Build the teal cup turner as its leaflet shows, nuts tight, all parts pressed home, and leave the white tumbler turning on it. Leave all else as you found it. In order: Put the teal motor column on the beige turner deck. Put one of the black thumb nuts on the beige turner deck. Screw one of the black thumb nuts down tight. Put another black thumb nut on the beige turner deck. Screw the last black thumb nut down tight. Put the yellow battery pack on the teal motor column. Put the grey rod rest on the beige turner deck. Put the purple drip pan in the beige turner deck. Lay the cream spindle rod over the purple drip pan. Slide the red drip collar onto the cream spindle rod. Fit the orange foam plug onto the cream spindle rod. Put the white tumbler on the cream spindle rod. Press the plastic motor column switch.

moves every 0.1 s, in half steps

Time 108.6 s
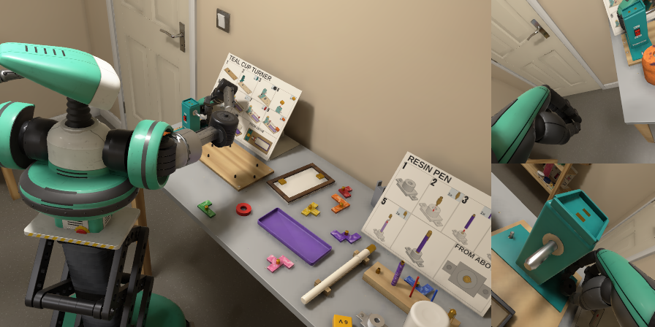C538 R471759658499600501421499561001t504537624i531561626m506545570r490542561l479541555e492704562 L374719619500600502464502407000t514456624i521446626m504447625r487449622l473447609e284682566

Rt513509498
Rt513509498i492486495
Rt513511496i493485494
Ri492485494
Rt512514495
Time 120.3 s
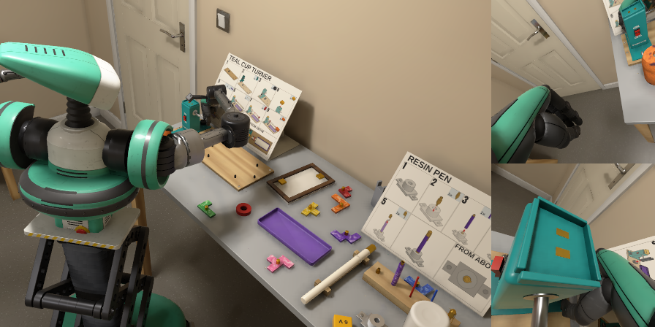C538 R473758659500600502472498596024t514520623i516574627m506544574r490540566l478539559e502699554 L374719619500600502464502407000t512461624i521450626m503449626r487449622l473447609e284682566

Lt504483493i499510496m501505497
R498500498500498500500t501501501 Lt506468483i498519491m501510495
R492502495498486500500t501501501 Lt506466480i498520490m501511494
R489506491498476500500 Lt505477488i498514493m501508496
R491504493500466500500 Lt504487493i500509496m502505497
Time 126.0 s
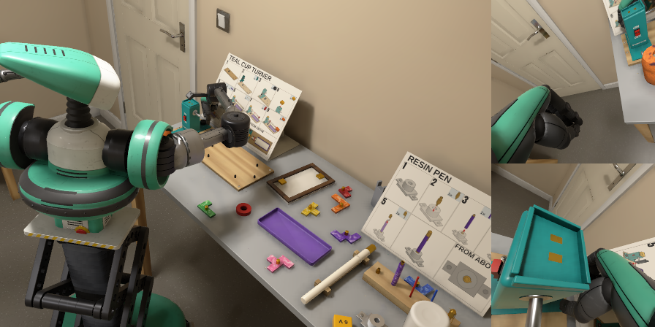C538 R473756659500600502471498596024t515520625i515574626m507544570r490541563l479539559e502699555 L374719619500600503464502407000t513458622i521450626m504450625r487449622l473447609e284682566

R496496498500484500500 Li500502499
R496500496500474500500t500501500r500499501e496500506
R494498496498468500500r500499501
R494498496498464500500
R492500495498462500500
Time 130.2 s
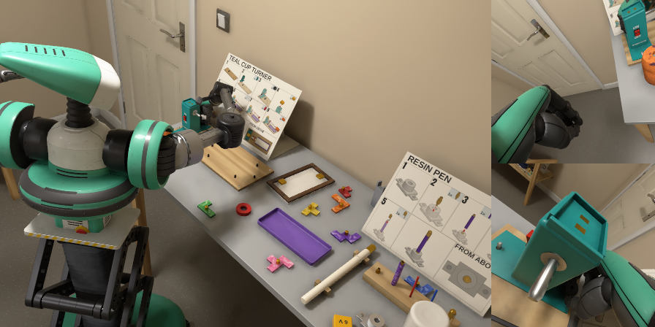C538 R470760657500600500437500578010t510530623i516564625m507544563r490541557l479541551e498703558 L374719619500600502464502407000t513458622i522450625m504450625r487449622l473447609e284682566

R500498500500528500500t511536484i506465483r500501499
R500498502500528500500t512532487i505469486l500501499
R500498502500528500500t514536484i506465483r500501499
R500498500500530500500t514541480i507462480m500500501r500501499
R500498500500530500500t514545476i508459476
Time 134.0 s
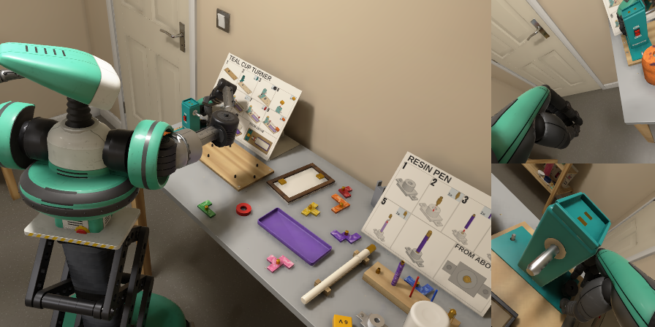C538 R470759657500600500421500561022t515521624i515573625m506543574r490541566l479539560e493704562 L374719619500600502464502407000t513458622i522450625m504450625r487449622l473447609e284682566

Lt499527504i498467503m502513475r503513482l505509493
Lt498537502i496454499m502509459r503516461l509517475
Lt501541497i495464497m501501462r502506454l507514460
Lt502529496i495476495r500496467l501503462
Lt502516497r499494485l499497479
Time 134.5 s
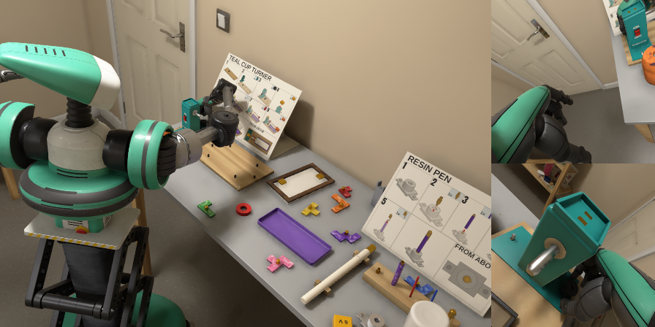C538 R470759657500600500421500561022t515521624i515573625m506543574r490541566l479539560e493704562 L374719619500600502464502407061t514506624i517399625m506459578r491462571l480464569e284682566

Lt503507499m500498497l499498493
Lt502503500m500498497l500500498
Lt501501500r500500499l500500498
Lt499500500
hold
R504488502t500499500i500501500 L510504495500496500500t500494502i500510502l500499499
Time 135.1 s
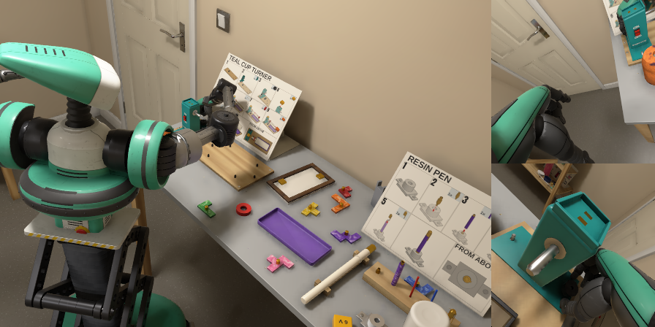C538 R470759657500600500421500561022t515521624i515573625m506543574r490541566l479539560e493704562 L374719619500600503464502407071t515512623i515395624m506457574r490460566l479462561e284682566

R509468507 L527512490500490500500t500489502i500515502
R518446503500502500500 L548524482498482502500t500489501i500515501
R529432492500506500500 L568534473498476502500t500489500i500511500
R540424473500512502500i500499500e549464464 L581542466498472500500t500491499i500510499
R546422451500516502500 L585544461498468500500t500489500i500511500e599488566
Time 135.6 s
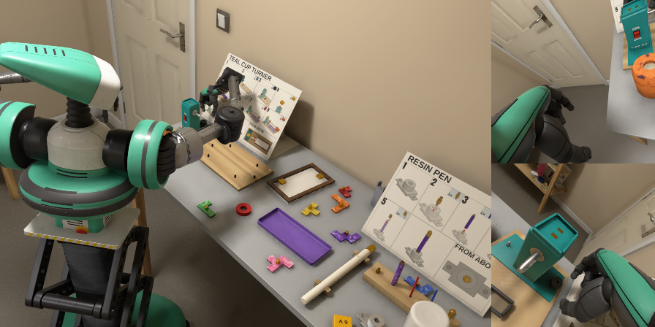C538 R477744655499600500425499566023t515521624i515574625m506543574r490541566l479539560e497698560 L389727614500600501483500402043t516495624i515417625m506457574r490460566l479461560e297681578

R541424435500516502500 L586544459500466500500t500488500i500511500
R534424426498516502500 L586542457502468500500t500488500i500505500
R524428422498516502500 L586546457500468500500t500495500i500501500
R516428421498516502500 L585546461500468500500t500491499i501512498m500500499r500500499l500500499e632516535
R509432416498514502500 L577548464500470500500t500501500i500502500m500499500r500499500e621518522
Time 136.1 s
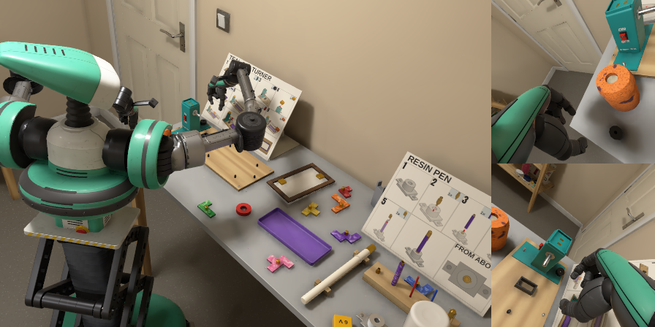C538 R484725636498600500435499576023t515521624i515573625m506543574r490541566l479539560e514691540 L412739603500600500512500401022t515481624i516430625m506457574r490460566l479461559e327682592

R505434414498514500500 L563554469500476500500t500499500i500501500
R499434412498512500500 L542552479500484498500t500499500i499496501m500500501
R493436409498512500500 L519548489500492498500l500500501
R491438409498512498500 L504532496r500501500
R489438411498512498500 L500514500500500500500
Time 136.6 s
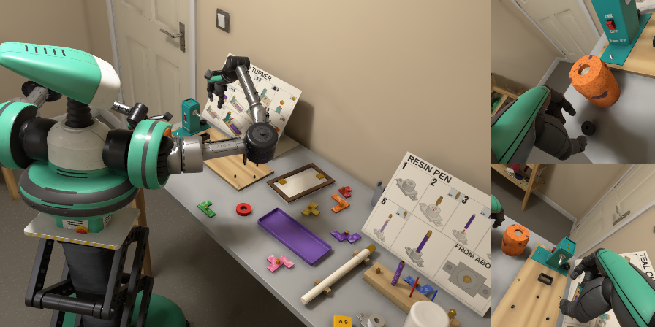C538 R484709613499600500444499583023t515521624i515573625m506543574r490541566l479539560e521688520 L419751600500600500522500402023t516480624i515427626m506457575r490460566l478461560e342689594

R489438411498512500500
R491440409498512500500
R493440411498512500500
R495442417498510500500
R495450431498508500500
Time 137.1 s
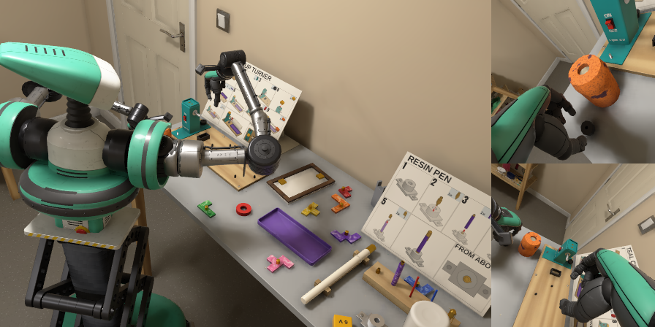C538 R483694591500600501453499588023t515521624i515573625m506543574r490541566l479539560e523687504 L419751600500600500522500402023t516480624i515427626m506457575r490460566l478461560e342689594

R498462450498508498500
R498476470 L500500500
hold
R500496498
hold
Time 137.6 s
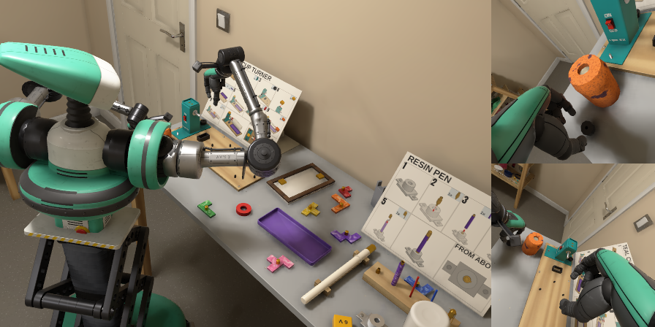C538 R483690586500600500456500590023t515521624i515573625m506543574r490541566l479539560e523686500 L419751600500600500522500402023t516480624i515427626m506457575r490460566l478461560e342689594

hold
L500522500
L500544500500498500500
L500554500e510522499
R500500500 L500546500e508516499
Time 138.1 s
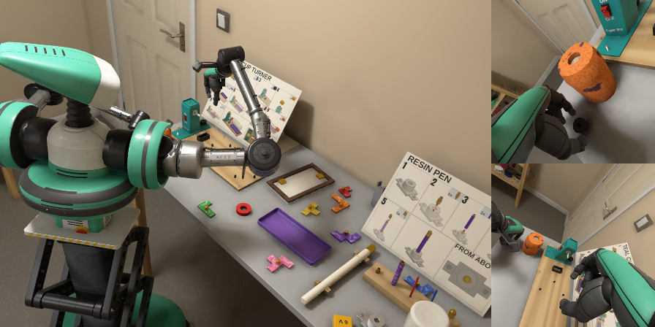C538 R483690586500600500456500590023t515521624i515573625m506543574r490541566l479539560e523686501 L420759600500600500522500403023t516480624i515427626m506457575r490460566l478461560e343693594

L500526500
hold
L500500500
hold
Lt500498500i500504500
Lt500496500i500506500
Li500506500
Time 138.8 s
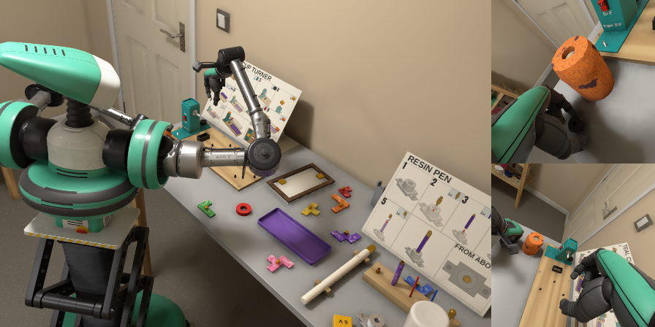C538 R483690586500600500456500590023t515521624i515573625m506543574r490541566l479539560e523686500 L420761600500600500522500403020t516478624i515430626m506457574r490460566l478461560e344694594

Lt500496500i500506500
Lt499496500i500506500
Li500506500
Li500505499
Lt501490497i501511496m500500498r500499498l501500498
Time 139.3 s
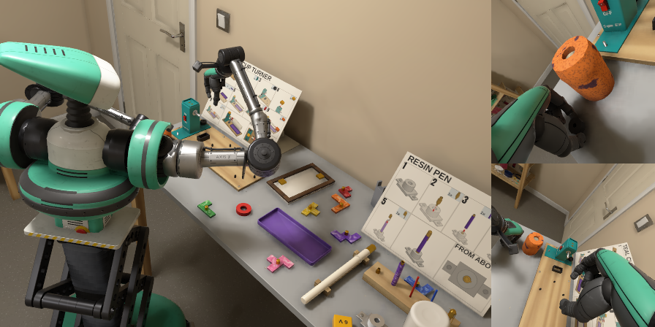C538 R483690586500600500456500590023t515521624i515573625m506543574r490541566l479539560e523686500 L420761600500600500522500403014t515475624i515435626m506457574r490460566l478461560e344694594

Lt502482495i503518493m500500497r500500497l501500497
Lt502479494i503519493m500500497r500500497
Lm500500497r500500497l501500497
Lt503479494m500500497r500500497
Lm500500497r500500497l500500498
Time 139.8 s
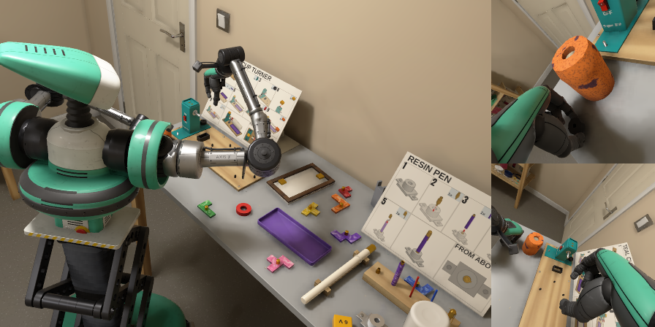C538 R483690586500600500456500590023t515521624i515573625m506543574r490541566l479539560e523686500 L420761600500600500522500403012t514474624i515438625m506456570r491460562l480461556e344694594

Lm500500497r500500497l500500498
hold
L498496500m500500497r500499497l500499498
L498476502
L494454504500498500500m500500497r499499498l500499498
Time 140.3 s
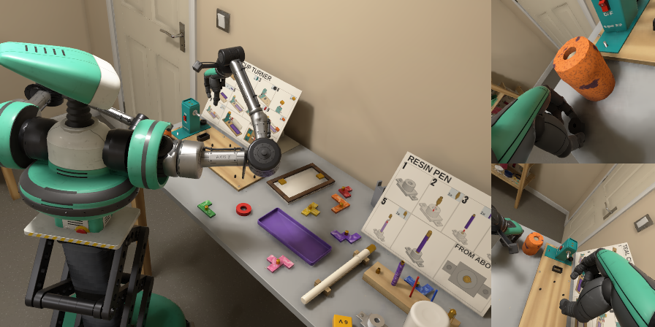C538 R483690586500600500456500590023t515521624i515573625m506543574r490541566l479539560e523686500 L419760600500600500522500403012t515474624i515437625m506456566r491459558l479460553e343693594

L477438516500490500500
L458434529500484500500
L436436543500478502500m500499498r500498499l500499499e446452498
L424440550500472502500e444436492
L419446556498468504500e441438487
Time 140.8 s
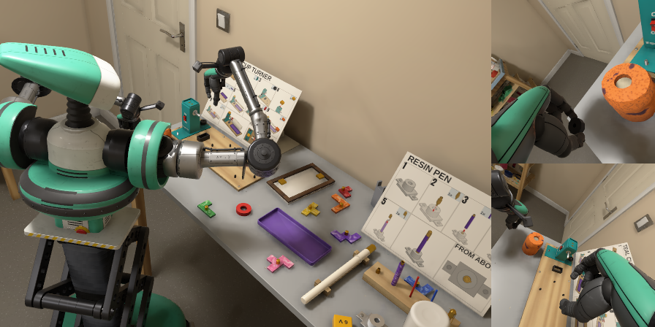C538 R483690586500600500456500590023t515521624i515573625m506543574r490541566l479539560e523687501 L407744608500600500537500407012t515474624i515437625m506455563r490458556l478459551e333683593

L417448556498468504500e445442482
L415452555498468504500e443458481
L413454557500468504500e448454478
L413462559500466504500e456468478
L415458561500466504500e458472479
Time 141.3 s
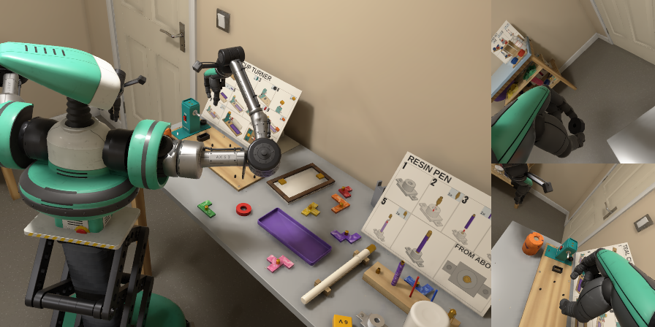C538 R483690586500600500456500590023t515521624i515573625m506543574r490541566l479539560e523686500 L387733621498600498560500420013t515474624i515437625m506455562r490457556l478458551e318671588

L415470555498468504500e466474479
L419474554500470504500e471478482
L436480543500476502500e481490488
L455486531500484502500e487496493
L477494514500492502500
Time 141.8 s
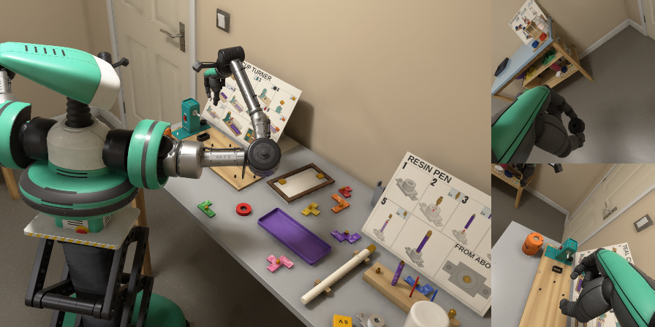C538 R483690586500600500456500590023t515521624i515573625m506543574r490541566l479539560e523686501 L367726634497600496578500438013t515474624i515437625m506455562r490457556l478458551e311667584

hold
Lt504479494
hold
hold
L500500500 B497498494
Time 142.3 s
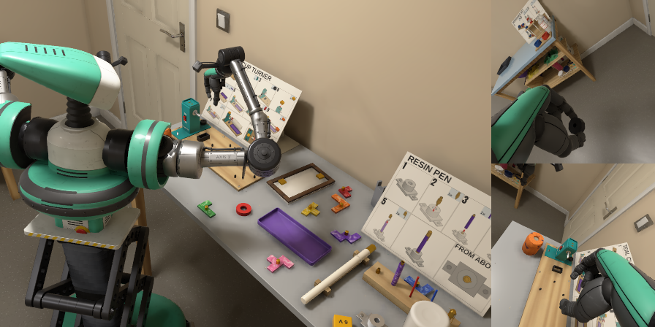C538 R483690586500600500456500590023t515521624i515573625m506543574r490541566l479539560e523686500 L366725635496600496580501439013t516474624i515437625m506455562r490457556l478458551e311667583

B493495482
B488491469
B483488457
B478485446
B474484436
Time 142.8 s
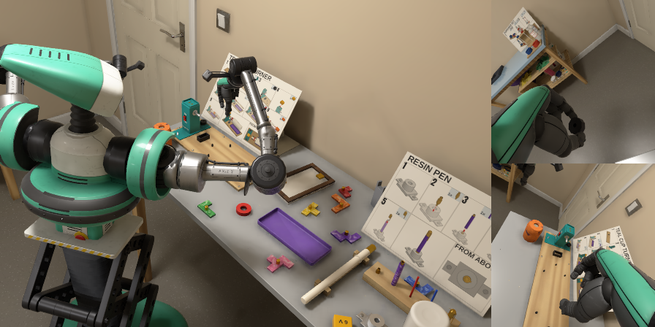C538 R496690567500600499467501594023t515521624i515573625m506543574r490541566l479539560e526686477 L386726630496600497572501430013t516474624i515437625m506455562r490457556l478458551e326667585

B471482428
B468480423
B467479420
L500498496502500500500 B467479419
B468480421
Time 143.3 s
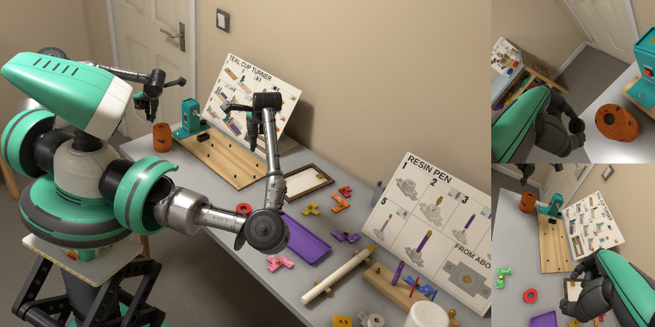C538 R515690524500600500491500600023t515521624i515573625m506543574r490541566l479539560e521686424 L424726611495600498553501415013t516474624i515437625m506455562r490457556l478458551e358667582

B470481425
B472482432
R496498502500500500500 L498500504 B476484440
R498500502 B480487451
B485490462
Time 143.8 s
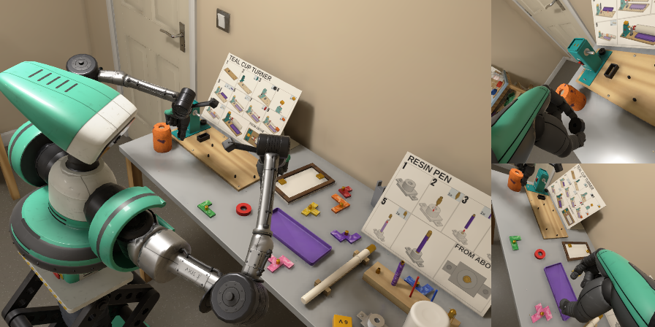C538 R524690474500600500517500599023t515521624i515573625m506543574r490541566l479539560e506686382 L458725582495600500529502404013t516474624i515437625m506455562r490457556l478458551e384667573

B490493475
B496497488
hold
hold
hold
